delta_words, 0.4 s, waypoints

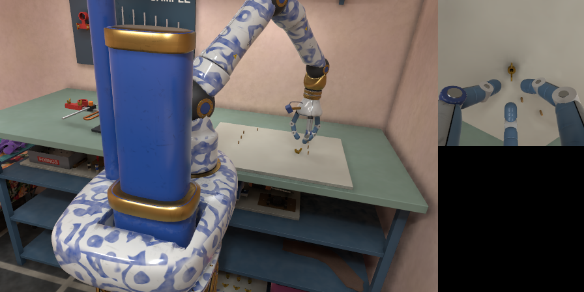R 333 428 1054, -1 100 0, 10 1 100, 31, tips 0 -23 146, 20 11 147, -21 12 146. Base. Camera 500, 2 41 91, 100 -6 0

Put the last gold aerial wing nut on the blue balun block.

R down 12 cw 1 close 7t500504501i495497500m504498500 B500500500
